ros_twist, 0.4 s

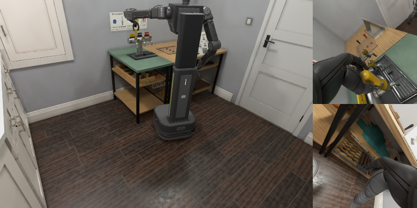R 164 -299 660, -7 -19 -98, 99 13 -10, 81, tips 13 -10 103, 18 89 104, 3 90 105, -11 90 102, -24 88 86. L 576 350 1083, 0 0 -100, -37 93 0, 37, tips 13 -14 105, 20 -64 106, 5 -64 105, -8 -33 52, -18 -33 47. Base. Camera -1615 747 1515, 80 -25 -55, -27 -96 5

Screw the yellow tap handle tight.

right_twist: {linear: {x: 0.000, y: 0.000, z: 0.000}, angular: {x: 0.00, y: 0.00, z: 0.00}}
right_gripper: {position: 0.081}
right_thumb: {thumb_x: 0.000, thumb_y: 0.000, thumb_z: 0.000}
right_index: {index_x: 0.000, index_y: 0.000, index_z: 0.000}
right_middle: {middle_x: 0.000, middle_y: 0.000, middle_z: 0.000}
right_ring: {ring_x: 0.000, ring_y: 0.000, ring_z: 0.000}
right_little: {little_x: 0.000, little_y: 0.000, little_z: 0.000}
left_twist: {linear: {x: 0.001, y: 0.006, z: -0.003}, angular: {x: 0.03, y: 0.01, z: 1.81}}
left_gripper: {position: 0.037}
left_thumb: {thumb_x: 0.000, thumb_y: 0.000, thumb_z: 0.000}
left_index: {index_x: 0.000, index_y: 0.000, index_z: 0.000}
left_middle: {middle_x: 0.000, middle_y: 0.000, middle_z: 0.000}
left_ring: {ring_x: -0.001, ring_y: -0.001, ring_z: 0.004}
left_little: {little_x: 0.000, little_y: 0.000, little_z: 0.003}
cmd_vel: {linear: {x: 0.000, y: 0.000}, angular: {z: 0.000}}
